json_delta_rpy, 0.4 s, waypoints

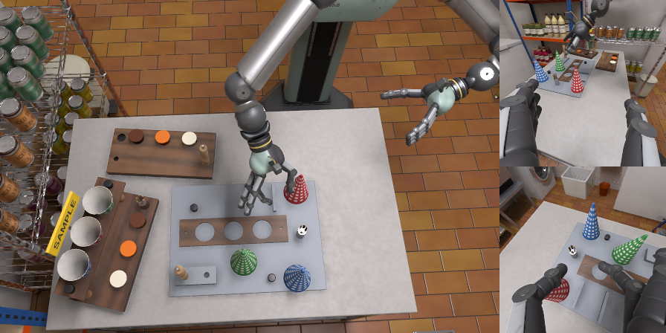R 706 -256 208, 62 31 -73, 45 -89 1, 47, tips 0 -33 145, 23 102 129, 0 32 147, -23 103 129. L 512 84 260, 29 -90 -34, -96 -27 -9, 126, tips 0 76 145, 23 -74 147, 0 -74 147, -23 -74 147. Base. Camera 1062 -355 1255, -39 2 -92, 4 100 1

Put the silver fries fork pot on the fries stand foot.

{"right": {"position": {"x": 42.9, "y": 49.1, "z": -120.9}, "rotation": {"roll": 0.8, "pitch": -4.2, "yaw": 21.2}, "grip": 0.38, "thumb": {"thumb_x": 0.0, "thumb_y": 0.8, "thumb_z": 0.0}, "index": {"index_x": 0.0, "index_y": -0.2, "index_z": 0.0}, "middle": {"middle_x": 0.0, "middle_y": -0.9, "middle_z": 0.0}, "ring": {"ring_x": 0.0, "ring_y": -0.7, "ring_z": 0.1}}, "left": {"position": {"x": -0.1, "y": -0.2, "z": -0.1}}, "base": {"forward": 0.0, "left": -0.1, "turn_left": 0.0}}
